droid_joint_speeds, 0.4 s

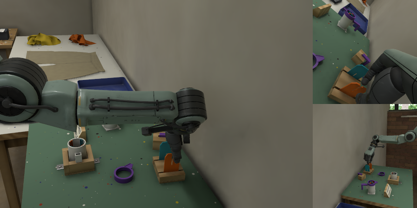R joints 28 43 45 41 -80 -93, 730 -194 96, 15 -2 -99, 53 85 6, 11, tips 19 34 148, 21 75 150, 8 52 89, -13 49 79. Torso joints 776. Base. Camera 251 -673 597, 57 69 -45, 79 -61 5

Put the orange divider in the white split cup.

[0.00, 0.00, 0.00, 0.00, 0.00, 0.00, 0.97, 0.001, 0.013, 0.002, 0.003, -0.016, 0.000, 0.000, 0.000, 0.000, 0.000, 0.000, 0.000, 0.000, 0.000, 0.000, 0.000]
